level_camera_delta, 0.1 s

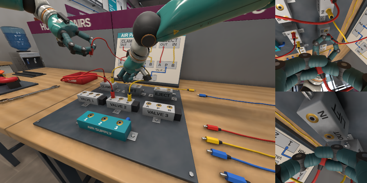R -38 130 416, -27 70 66, -74 28 -60, 0, tips 0 -9 130, 12 -1 128, -12 13 131. L -176 15 387, 75 66 -3, 31 -30 90, 0, tips 0 10 130, 12 0 128, -12 -12 131. Base. Head 0 26. Camera 1059, 0 43 90, 100 0 0

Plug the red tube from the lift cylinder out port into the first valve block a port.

R500500500t500510494i500495496m500484489 L500500500t500494497i500501500m500512493 B500500500
